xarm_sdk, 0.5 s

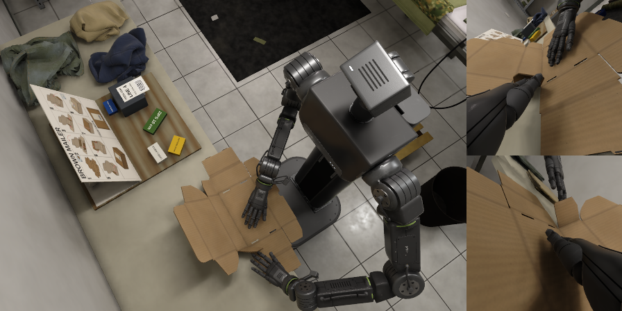R 317 6 794, 17 12 -98, 77 61 21, 24, tips 47 87 63, 22 119 83, 3 129 86, -15 120 83, -34 103 71. L 403 227 847, 3 -9 -100, -30 95 -9, 25, tips 46 -87 63, 23 -120 81, 4 -130 85, -15 -121 82, -34 -105 70. Base. Camera 596 178 2189, -21 -28 -94, -85 53 3
right.set_servo_cartesian([317.0, 5.7, 793.8, 167.9, 0.4, 128.2])
right.set_gripper_position(254)
right.move_thumb(46.5, 87.2, 62.5)
right.move_index(22.0, 119.2, 83.2)
right.move_middle(3.2, 128.7, 85.7)
right.move_ring(-14.7, 119.6, 83.1)
right.move_little(-33.9, 103.4, 71.3)
left.set_servo_cartesian([402.6, 227.2, 846.9, -174.6, -0.1, -162.4])
left.set_gripper_position(263)
left.move_thumb(46.5, -87.4, 62.6)
left.move_index(22.8, -120.4, 81.5)
left.move_middle(4.2, -129.5, 84.5)
left.move_ring(-15.0, -121.3, 82.0)
left.move_little(-33.8, -104.5, 70.2)
base.move(0.0, 0.0, 0.0)

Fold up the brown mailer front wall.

right.set_servo_cartesian([319.5, 2.6, 826.0, 169.1, 0.6, 131.0])
right.set_gripper_position(111)
right.move_thumb(46.6, 87.2, 62.5)
right.move_index(21.9, 119.0, 83.3)
right.move_middle(5.2, 104.2, 104.9)
right.move_ring(-14.4, 118.8, 85.1)
right.move_little(-34.0, 103.4, 71.2)
left.set_servo_cartesian([259.2, 237.1, 838.2, -171.9, -0.1, -162.6])
left.set_gripper_position(264)
left.move_thumb(46.4, -87.7, 62.6)
left.move_index(22.8, -120.0, 82.2)
left.move_middle(4.2, -129.6, 84.4)
left.move_ring(-15.1, -120.9, 82.4)
left.move_little(-33.8, -104.3, 70.6)
base.move(0.0, -0.1, 0.0)
